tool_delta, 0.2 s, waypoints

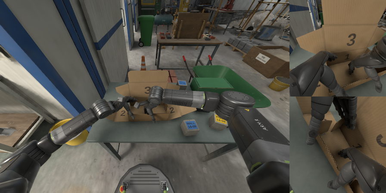R 36 561 340, 18 92 -35, -40 39 83, 96, tips 15 -8 123, 21 106 124, 4 105 125, -12 107 122, -28 103 103. L -65 503 377, 64 77 4, 3 3 -100, 96, tips 13 29 115, 21 -106 124, 4 -106 126, -10 -108 121, -29 -106 101. Base. Head 0 45. Camera 600, 0 73 68, 100 0 0

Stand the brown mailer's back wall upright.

R501501513506501498500t500500501i500500500m504521496r500500500l500501500 L494501507503500503500t500501500i500500500m500500500r497501500l501501501
